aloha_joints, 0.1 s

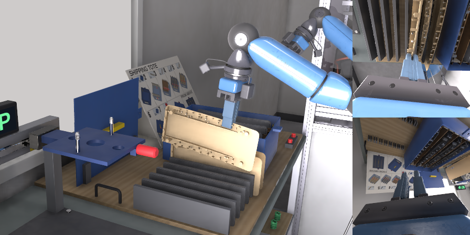R joints 3 7 116 33 -95 -45, 538 -121 307, 40 52 -75, -79 61 0, 16. L joints 24 -1 119 0 -113 165, 401 359 221, 8 3 -100, 15 -99 -2, 3. Torso joints 825. Base. Camera -178 1218 549, 63 -71 -30, -74 -67 3
[0.422, -0.011, 2.075, 0.005, -1.971, 2.874, 0.04, 0.061, 0.122, 2.022, 0.583, -1.664, -0.779, 0.17, 0.825, 0.000, 0.000, 0.000]

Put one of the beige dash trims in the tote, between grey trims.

[0.391, -0.010, 2.191, 0.004, -1.985, 2.731, 0.01, 0.061, 0.123, 2.020, 0.583, -1.663, -0.779, 0.17, 0.825, 0.000, 0.000, 0.000]
